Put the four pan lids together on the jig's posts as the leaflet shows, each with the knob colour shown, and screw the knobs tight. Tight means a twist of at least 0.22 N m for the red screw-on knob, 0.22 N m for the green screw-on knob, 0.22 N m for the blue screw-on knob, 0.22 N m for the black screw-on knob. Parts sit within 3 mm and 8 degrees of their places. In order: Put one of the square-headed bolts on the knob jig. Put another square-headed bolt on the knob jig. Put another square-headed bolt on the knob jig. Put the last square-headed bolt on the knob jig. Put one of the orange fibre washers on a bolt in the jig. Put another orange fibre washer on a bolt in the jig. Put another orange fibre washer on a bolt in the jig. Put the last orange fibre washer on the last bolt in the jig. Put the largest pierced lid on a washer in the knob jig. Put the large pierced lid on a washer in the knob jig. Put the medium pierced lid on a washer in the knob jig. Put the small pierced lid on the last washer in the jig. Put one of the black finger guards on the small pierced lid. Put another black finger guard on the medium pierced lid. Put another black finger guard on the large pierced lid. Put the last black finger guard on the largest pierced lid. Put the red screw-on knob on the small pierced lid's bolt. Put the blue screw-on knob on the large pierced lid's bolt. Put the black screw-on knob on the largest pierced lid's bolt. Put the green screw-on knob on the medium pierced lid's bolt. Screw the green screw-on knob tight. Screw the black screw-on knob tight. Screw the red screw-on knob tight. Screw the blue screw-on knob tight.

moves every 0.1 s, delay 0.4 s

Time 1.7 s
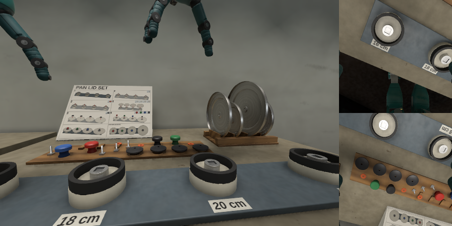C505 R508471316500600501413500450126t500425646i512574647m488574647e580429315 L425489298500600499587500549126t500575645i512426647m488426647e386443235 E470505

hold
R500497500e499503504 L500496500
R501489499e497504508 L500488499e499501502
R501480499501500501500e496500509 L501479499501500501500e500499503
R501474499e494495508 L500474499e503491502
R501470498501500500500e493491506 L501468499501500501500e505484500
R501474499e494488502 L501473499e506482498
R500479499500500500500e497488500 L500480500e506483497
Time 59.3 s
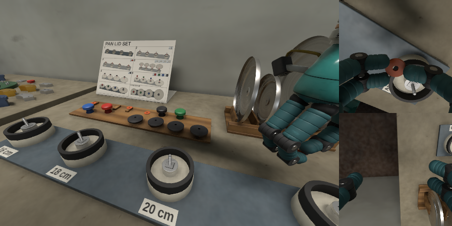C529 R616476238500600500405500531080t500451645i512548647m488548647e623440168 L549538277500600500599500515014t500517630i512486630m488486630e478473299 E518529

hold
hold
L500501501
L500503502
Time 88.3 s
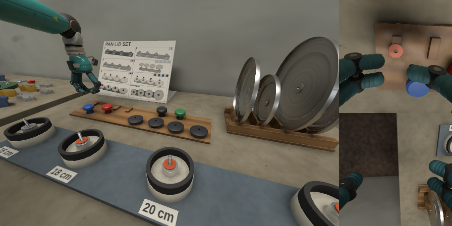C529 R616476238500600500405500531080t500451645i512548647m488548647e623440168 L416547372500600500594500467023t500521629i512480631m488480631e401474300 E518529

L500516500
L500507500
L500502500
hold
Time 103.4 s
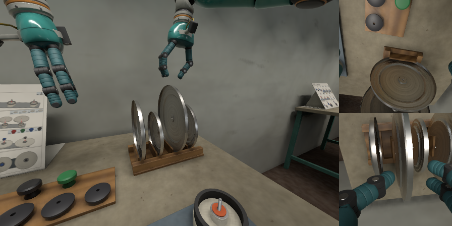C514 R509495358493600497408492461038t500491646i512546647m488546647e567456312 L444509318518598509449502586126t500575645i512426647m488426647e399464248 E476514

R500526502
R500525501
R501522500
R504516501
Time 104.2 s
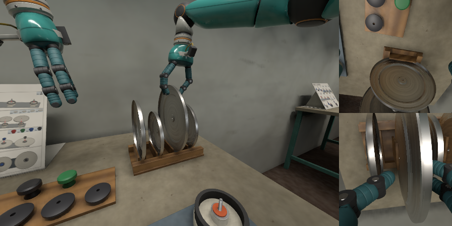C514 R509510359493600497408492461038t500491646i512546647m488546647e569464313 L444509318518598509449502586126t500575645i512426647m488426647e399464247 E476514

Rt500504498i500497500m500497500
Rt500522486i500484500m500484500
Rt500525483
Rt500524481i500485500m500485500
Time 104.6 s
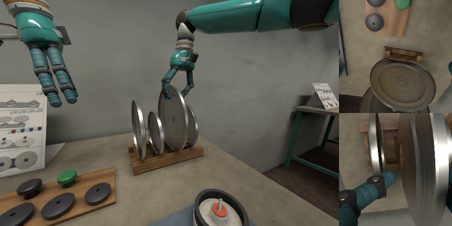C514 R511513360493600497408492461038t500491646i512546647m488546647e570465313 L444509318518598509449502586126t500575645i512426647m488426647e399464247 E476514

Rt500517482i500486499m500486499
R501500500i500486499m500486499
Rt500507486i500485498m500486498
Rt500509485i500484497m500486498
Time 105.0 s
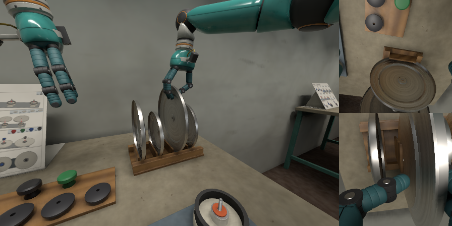C514 R511513360493600497408492461005t500511633i512534647m488534647e570465313 L444509318518598509449502586126t500575645i512426647m488426647e399464247 E476514

Rt500511488i500485497
Rt500513485
hold
hold
R501492500
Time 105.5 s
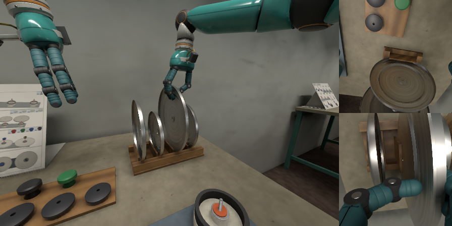C514 R510513360493600497408493461000t500518623i512530648m488529647e570465313 L444509318518598509449502586126t500575645i512426647m488426647e399464247 E476514

R501484500
R501470500
R501460497e497479497
R505459489t500503494e506478495
R509466480t500503494
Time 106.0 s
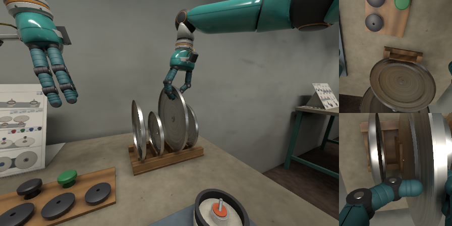C514 R511513360494600497408493461000t500519623i512532648m488531648e570465313 L444509318518598508449502586126t500575645i512426647m488426647e399464247 E476514

R514477469
R518488460t500508490
R520496457t500511487
R518498459t500514484i500487497
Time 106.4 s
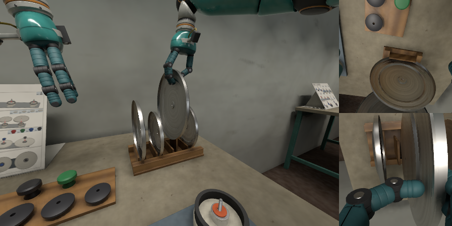C514 R512498358493600498408493461000t500520622i512532648m488531648e570458312 L444509318518598509449502586126t500575645i512426647m488426647e399464247 E476514

R513499470e524496490 L500500500
R508500481499500500500
R503500491
hold
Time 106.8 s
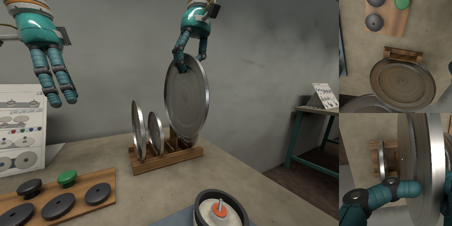C514 R519492342493600498408493461000t500517621i512529648m488529648e585455308 L444509318518598509449502586126t500575645i512426647m488426647e399464247 E476514

R500499500
hold
B499500500
B493498500
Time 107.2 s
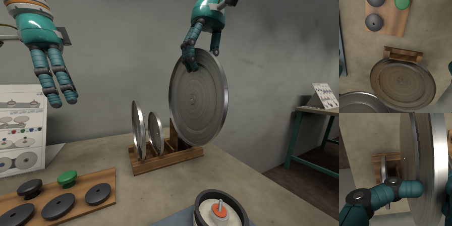C514 R522492332493600497408493461000t500519621i512531648m488531648e592454305 L444509318518598509449502586126t500575645i512426647m488426647e399464247 E476514

B483496500
B470493500
B459490500
B450488501
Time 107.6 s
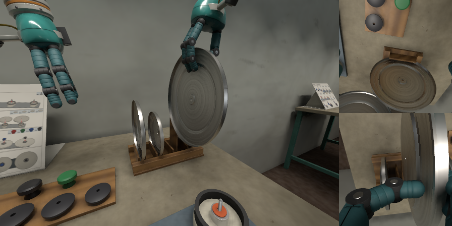C514 R523492332493600497408492461000t500520621i512532648m488532648e592454305 L444509318518598508449502586126t500575645i512426647m488426647e399464247 E476514

B444486501
B440486500
B439485500
B440485501
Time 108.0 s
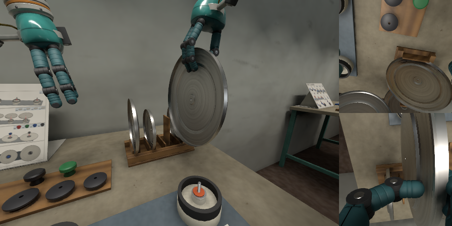C514 R523492332493600497408492461000t500520621i512532648m488532648e590454307 L444509318518598508449502586126t500575645i512426647m488426647e398464250 E476514

B444487501
B451489500
B460490500
B470493500
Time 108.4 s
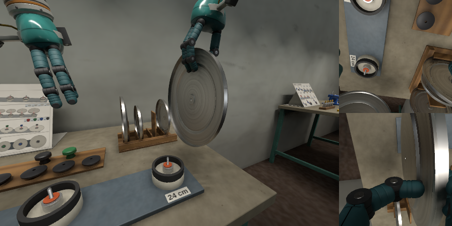C514 R522492332493600497408492461000t500520621i512532648m488532648e590454308 L444509318518598509449502586126t500575645i512426647m488426647e397465250 E476514

B482496500
hold
hold
hold
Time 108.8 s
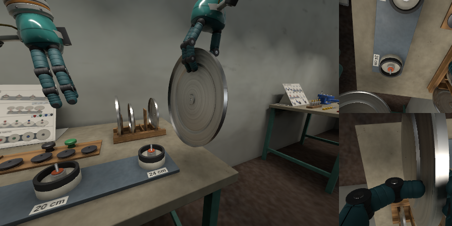C514 R522492332493600497408492461000t500520621i512532648m488532648e591454307 L444509318518598509449502586126t500575645i512426647m488426647e398465249 E476514

hold
hold
hold
hold
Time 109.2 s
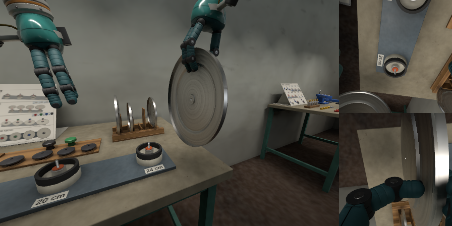C514 R522492332493600497408492461000t500520621i512532648m488532648e592454304 L444509318518598509449502586126t500575645i512426647m488426647e400464247 E476514

hold
hold
hold
R497499501501496499500
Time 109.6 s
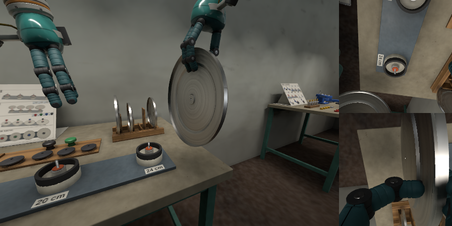C514 R522492332493600497408492461000t500520621i512532648m488532648e592454305 L444509318518598509449502586126t500575645i512426647m488426647e399464248 E476514

R493498503501491497500
R488498503502487496500
R486498503504485495500
R485498503505484494500e479492505
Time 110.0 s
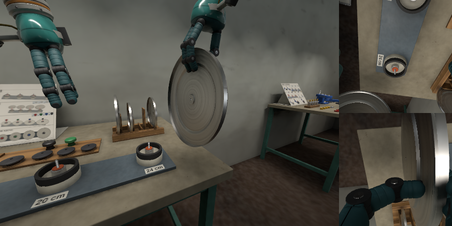C514 R522492332493600497408493461000t500520621i512532648m488532648e592454305 L444509318518598509449502586126t500575645i512426647m488426647e399464247 E476514

R485498502505484494500e480487502
R486498500506484494500e481489502
R486499500507484494500e483490501
R486502499507484494500e485489500
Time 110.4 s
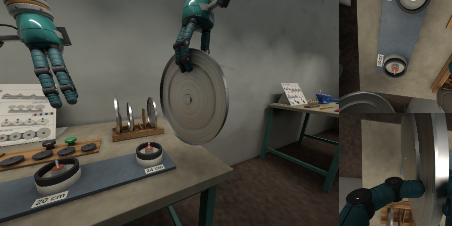C514 R517492334501600501418501443000t500520621i512532648m488532648e585454307 L444509318518598509449502586126t500575645i512426647m488426647e399464247 E476514

R486499499508484495500e487490499
R487501498508484495500e489495500
R488502497508485496500
R489503497508485496500
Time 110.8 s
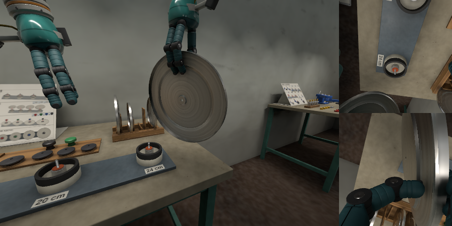C514 R511492335510599511435515425000t500520621i512532648m488532648e576450309 L444509318518598508449502586126t500575645i512426647m488426647e399465247 E476514

R489503497509485496500
R490504497510486497500
R491505496510485497500
R492506496510485498500
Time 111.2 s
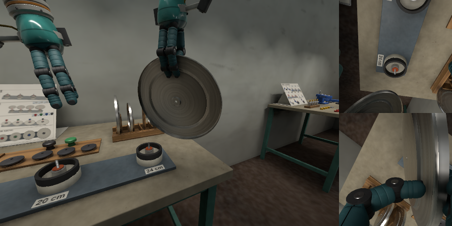C514 R506493334513596525456529415000t500521621i512533648m488532648e571447309 L444510318518598508449502586126t500575645i512426647m488426647e399465247 E476514

R493507497510485498500
R495508498510486499500
R495509497511486500500
R496510497511486500500
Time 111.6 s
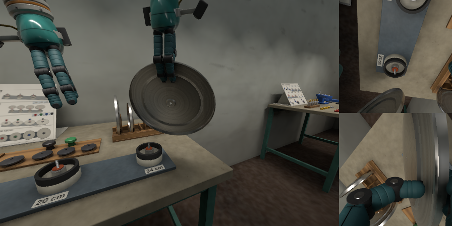C514 R501495333510590542479543412000t500520620i512533648m488532648e569447309 L444509318518598509449502586126t500575645i512426647m488426647e399465247 E476514

R497510498511486500500
R497511499512486501500
R498513499512486502500
R499514499512486502500
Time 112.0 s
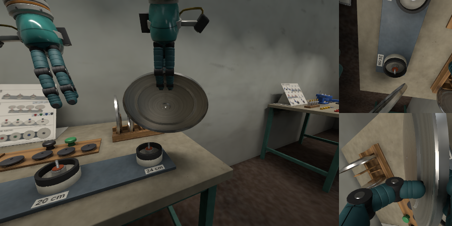C514 R498499332501582557499557418000t500520620i512533648m488533648e571449309 L444509318518598509449502586126t500575645i512426647m488426647e399465247 E476514

R500514499511487503500
R501515500511487504500
R502516501512487505500
R502517501512487505500
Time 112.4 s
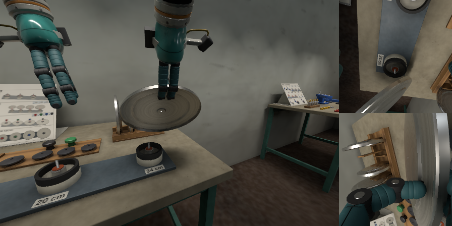C514 R497504332486571569514571431000t500521620i512534648m488533648e576452309 L444509318518598509449502586126t500575645i512426647m488426647e399465247 E476514

R503518501512487506500
R503519501512487507500
R504520500512487507500
R505521500512488508500
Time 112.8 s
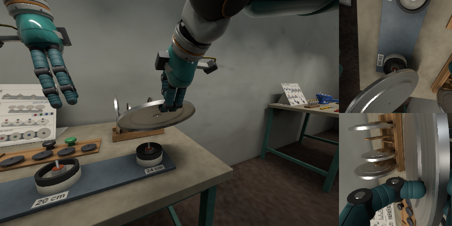C514 R497511332467557575522582447000t500521620i512533648m488533648e584459309 L444509318518598509449502586126t500575645i512426647m488426647e399465247 E476514

R505522500512488509500
R505523500512488510500
R506524498512489510500
R506526497512490511500
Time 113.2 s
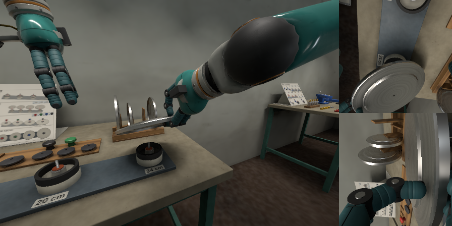C514 R498520332448541575523591466000t500521619i512534648m488534648e594469306 L444509318518598509449502586126t500575645i512426647m488426647e399465247 E476514

R505527495511490511500
R505524494510492510500
R503517495508495508500
R501508497505497505500
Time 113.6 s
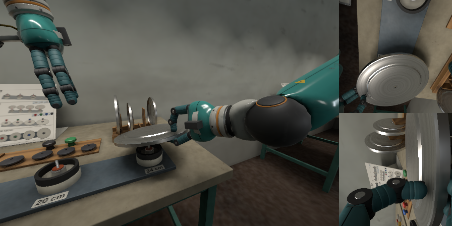C514 R500531331431520570514598485000t500522619i512534648m488534648e604481301 L444509318518598509449502586126t500575645i512426647m488426647e399465247 E476514

hold
hold
R499499500501500501500
hold
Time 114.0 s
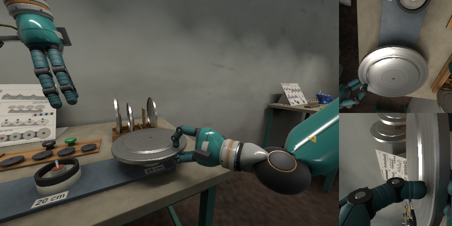C514 R501540329423503564503600498000t500521619i512534648m488534648e607494297 L444509318518598509449502586126t500575645i512426647m488426647e399465247 E476514

hold
hold
hold
R500500500
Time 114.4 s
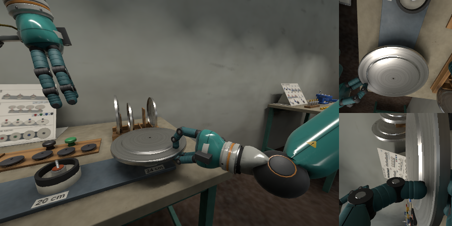C514 R501540328422502563502600499000t500522619i512534648m488534648e606495297 L444509318518598509449502586126t500575645i512426647m488426647e399464247 E476514

R499503500501500501500
R499505500501500502500
R499505500
R498504500501500501500e495504503
R498505500502500501500
R499505500
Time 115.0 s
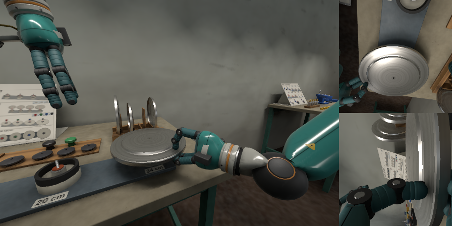C514 R501541328422501563501600499000t500522619i512534648m488534648e606496297 L444509318518598509449502586126t500575645i512426647m488426647e399464247 E476514

R500504501
R500505500
R500506499500500501500
R500506500
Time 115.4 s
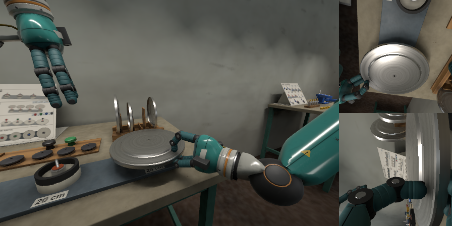C514 R500543329422500563500600501000t500521619i512534648m488534648e604498298 L444509318518598508449502586126t500575645i512426647m488426647e399464248 E476514

R500505500
R500505500
R500505500
R500505500
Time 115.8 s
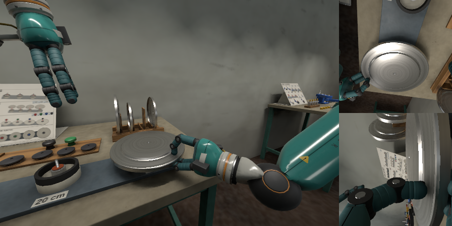C514 R500546329422499563500600501000t500522619i512534648m488534648e604500297 L444509318518598509449502586126t500575645i512426647m488426647e399464247 E476514

R500504500
R500505500
R500504500
hold
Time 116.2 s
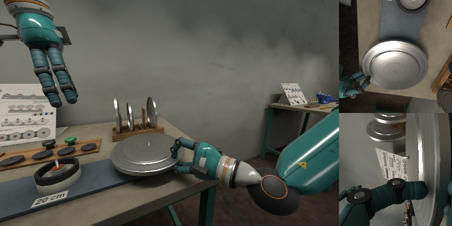C514 R500548329422500563500600500000t500522619i512534648m488534648e603501297 L444509318518598509449502586126t500575645i512426647m488426647e399464248 E476514

R500499500
hold
hold
hold
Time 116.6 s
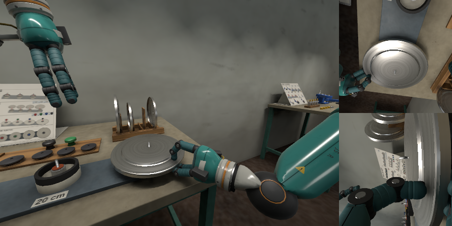C514 R500550329422499563500600501000t500521619i512534648m488534648e603503297 L444509318518598509449502586126t500575645i512426647m488426647e399464248 E476514

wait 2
Rt500490513i500512500m500512500
Rt500480520i500518500m500518500
Rt500479520i500519500m500519500
R500501500500500499500t500478516i500513498m500512498
Rt500486506i500501499m500500499
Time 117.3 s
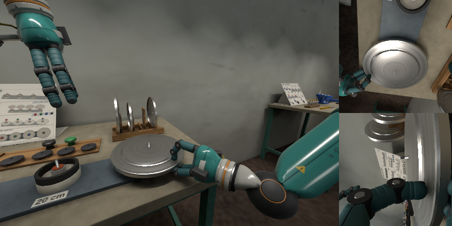C514 R500550329422499563500600501000t500522619i512534648m488534648e603503297 L444509318518598509449502586126t500575645i512426647m488426647e399464248 E476514

Rt500495500i500495499m500495499
Rt500499498i500494499
Rt500495503m500497499
Rt500495505
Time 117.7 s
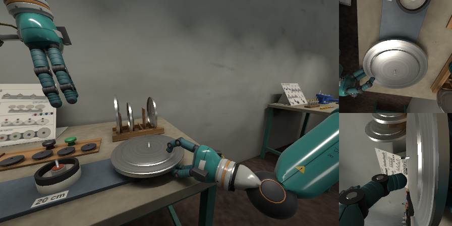C514 R500550329422499563500600501033t500502639i512552648m488551648e603503297 L444509318518598509449502586126t500575645i512426647m488426647e399464248 E476514

hold
hold
hold
R499500501497500497500
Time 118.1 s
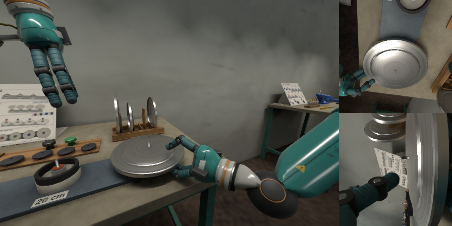C514 R500550329422500563500600501034t500495641i512546647m488547647e603503297 L444509318518598509449502586126t500575645i512426647m488426647e399464248 E476514

R498501501493500493500
R497500502491500489500
R497501501490500487500
R502501497491500489500
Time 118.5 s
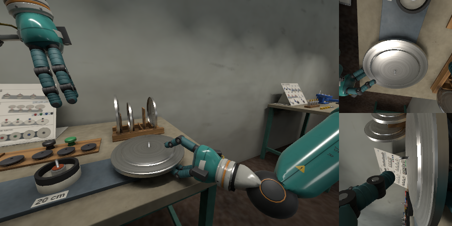C514 R500550329422501563501600500038t500491645i512546647m488546646e603503297 L444509318518598509449502586126t500575645i512426647m488426647e399464248 E476514

R509502493493500491500
R514501489495500494500
R517500487497500496500
R515496489496500495500
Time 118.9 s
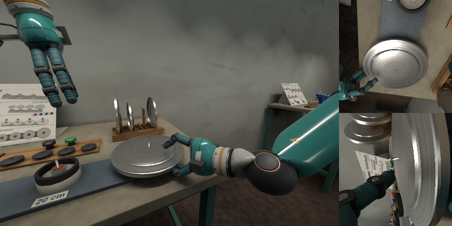C514 R499551329424521562517598487038t500491645i512546647m488546646e603496299 L444509318518598509449502586126t500575645i512426647m488426647e399464248 E476514

R510490492494500493500
R503481497492500490500
R499473501490501487500
R497471502489505488500e489456508
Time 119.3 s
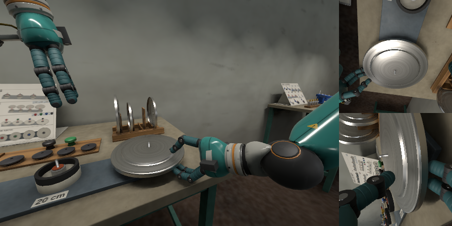C514 R506551324427532560525595480038t500491645i512546647m488546646e607489298 L444509318518598509449502586126t500575645i512426647m488426647e399464248 E476514

R498474502489510489500
R499478504490512490500
R499479505490513491500
R500481506490515492500
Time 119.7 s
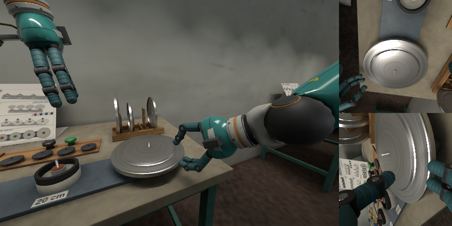C514 R507542324435551556539586468038t500491645i512546647m488546646e609475298 L444509318518598509449502586126t500575645i512426647m488426647e399464248 E476514

R500482506490515492500
R499484507490515493500
R499484507490515495500
R499485508490516495500
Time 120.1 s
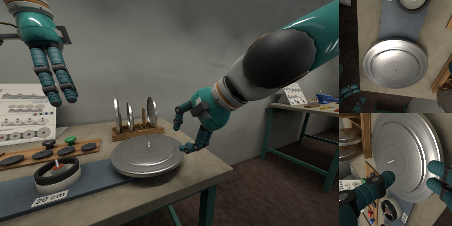C514 R507532326453567558542574448038t500491645i512546647m488546646e601461302 L444509318518598509449502586126t500575645i512426647m488426647e399464248 E476514

R500486508491516495500
R499486508491516497500
R499487508490516497500
R500488509490516498500e484489501
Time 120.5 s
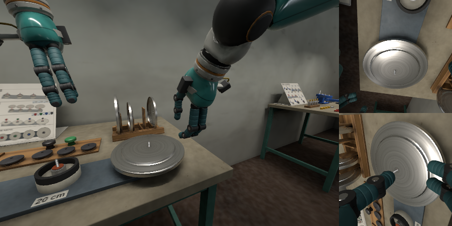C514 R508525329473579556534562429038t500491645i512546647m488546646e593453304 L444509318518598509449502586126t500575645i512426647m488426647e399464248 E476514

R500489510491516498500
R500490510491516499500
R500491510491516500500
R500491510492516500500
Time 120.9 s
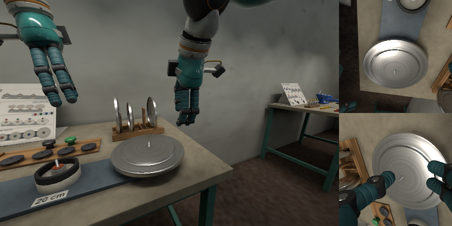C514 R508520333490587548517549414038t500491645i512546647m488546646e586448306 L444509318518598509449502586126t500575645i512426647m488426647e399464248 E476514

R500491511492517500500
R500492511492517501500
R500493511492516502500
R500495511492516502500
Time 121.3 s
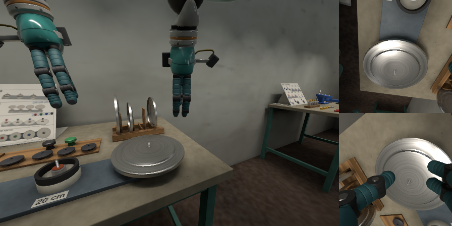C514 R508516337502593537495537407038t500491645i512546647m488546646e580445306 L444509318518598508449502586126t500575645i512426647m488426647e399464247 E476514

R501495511493516502500
R501495512493517503500
R501496512493517504500e494500501
R501497512494517504500
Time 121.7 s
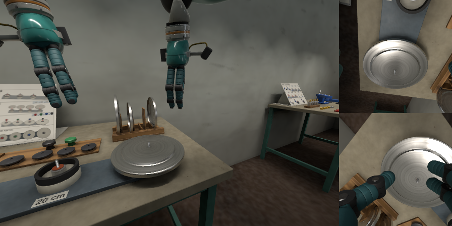C514 R509512342507597523470525408038t500491645i512546647m488546646e575445307 L444509318518598509449502586126t500575645i512426647m488426647e399464248 E476514

R501496512495517504500
R501497511495517504500
R502498512495517504500
R502499512495517504500
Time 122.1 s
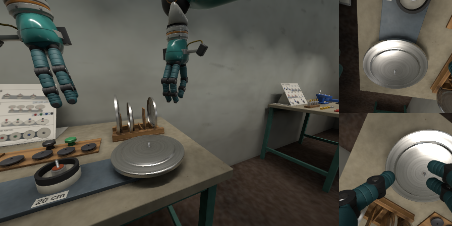C514 R509511347507599511446513417038t500491645i512546647m488546646e572446308 L444509318518598509449502586126t500575645i512426647m488426647e399464247 E476514

R501499512496517505500
R501499512497518505500
R501499512497517505500
R501499510498514504500
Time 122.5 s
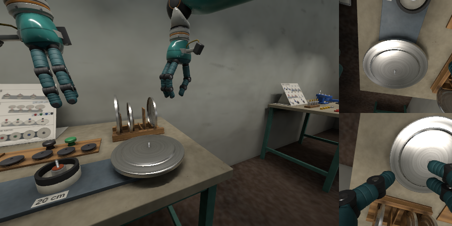C514 R510509352502600502426503433038t500491645i512546647m488546646e570448309 L444509318518598509449502586126t500575645i512426647m488426647e399464247 E476514

R501500508499511502500
R501500505499507501500
hold
hold
